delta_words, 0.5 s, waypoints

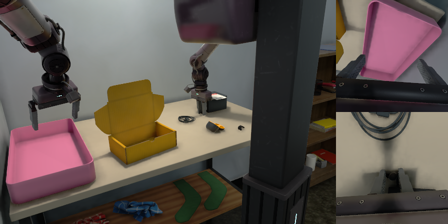R 158 487 1354, 4 100 3, -60 0 80, 26. L -353 279 763, -29 91 31, -73 0 -69, 110. Base. Camera 500, -2 33 94, 100 5 0

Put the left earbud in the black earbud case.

R left 8 up 46 near 12 tipaway 0 close 3 L away 1 tipaway 0 B499500500
